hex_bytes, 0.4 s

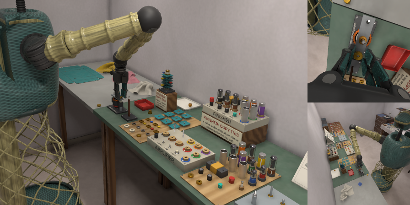R -182 707 1827, -1 100 0, 84 1 54, 29. Base. Camera 819, 1 38 92, 100 -2 0

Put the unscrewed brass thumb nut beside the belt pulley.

7FE7EB7FF800800800BDE800800800
